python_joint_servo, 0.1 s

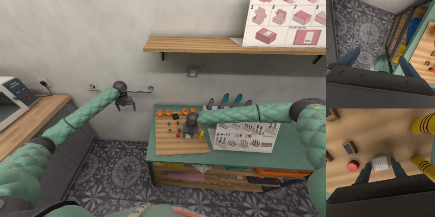R joints 77 41 -115 106 -112 62 -110, 654 -162 849, 0 0 -100, 6 -100 0, 56. L joints 39 45 -41 102 58 -103 41, 760 330 1006, 0 0 -100, 6 -100 0, 110. Torso joints 874. Base. Camera 148 6 1637, 71 4 -70, 6 -100 0
right.servo_j([1.340, 0.710, -2.000, 1.859, -1.951, 1.079, -1.915])
right.gripper.move(0.056)
left.servo_j([0.676, 0.783, -0.714, 1.779, 1.007, -1.790, 0.722])
left.gripper.move(0.110)
torso.move(0.874)
base.move(0.000, 0.000, 0.000)

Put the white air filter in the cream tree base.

right.servo_j([1.340, 0.709, -2.000, 1.857, -1.949, 1.080, -1.916])
right.gripper.move(0.036)
